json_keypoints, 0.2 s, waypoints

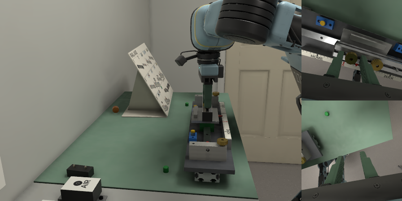R 370 -380 1067, 0 0 -100, -13 -99 0, 36. L 412 80 1002, 0 0 -100, 9 -100 0, 36. Base. Camera 428 964 1268, 17 -94 -28, -98 -17 -3
{"right": {"points": [369.5, -380.0, 1187.3, 373.3, -352.2, 1067.3, 366.2, -408.0, 1067.3]}, "left": {"points": [412.3, 79.6, 1122.2, 414.6, 52.2, 1002.1, 409.5, 107.7, 1002.3]}, "base": [0.0, 0.0, 0.000]}

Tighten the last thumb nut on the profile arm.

{"right": {"points": [369.6, -380.0, 1187.0, 373.4, -352.2, 1067.0, 366.2, -408.0, 1067.1]}, "left": {"points": [412.4, 79.7, 1122.2, 426.9, 56.4, 1002.1, 397.2, 103.6, 1002.3]}, "base": [0.0, -0.1, 0.000]}
